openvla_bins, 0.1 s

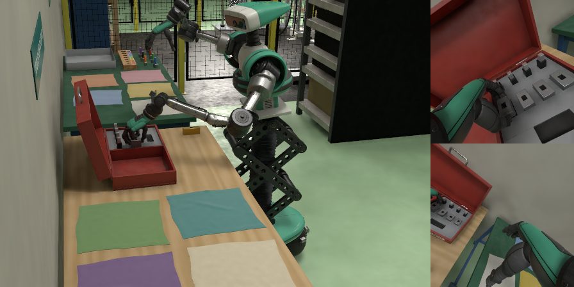R -252 -436 2359, -2 91 41, -98 6 -19, 96, tips 15 -12 123, 21 106 124, 4 106 125, -13 107 122, -28 104 102. L -335 -13 2147, -7 83 55, 97 -9 25, 37, tips 15 -21 124, 24 -72 125, 6 -72 125, -10 -43 56, -22 -42 51. Base. Camera 951, 2 -91 -41

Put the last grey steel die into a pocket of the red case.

128 128 128 128 128 128 255 128 128 128 128 128 128 128 128 128 128 128 128 128 128 128 127 129 129 128 128 128 58 128 128 128 128 128 128 128 128 128 128 128 128 128 128 128 128 128 128
